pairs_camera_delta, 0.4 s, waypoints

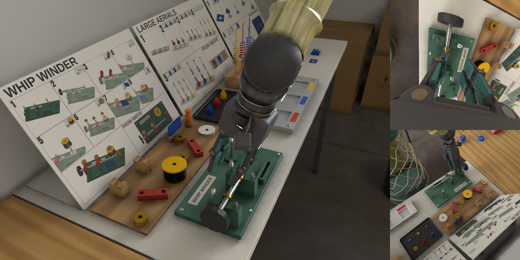R 64 70 656, -23 74 63, -82 -50 29, 36. Camera 537, -5 -84 -55

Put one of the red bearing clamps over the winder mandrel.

position x=-83 y=-13 z=+13 rotation rx=-10.5 ry=+22.3 rz=+16.7
